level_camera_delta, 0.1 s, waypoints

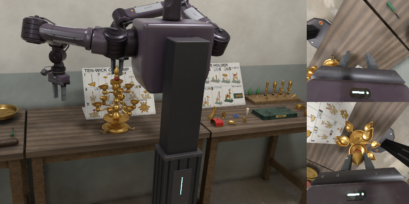R -160 440 1578, -1 100 0, 84 1 -54, 35. L -435 563 1503, 0 100 0, -81 0 59, 48. Base. Camera 1536, 2 35 94, 100 -6 0

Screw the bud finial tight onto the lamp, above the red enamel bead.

R500500500500579500494 L501500500501500500501 B500500500
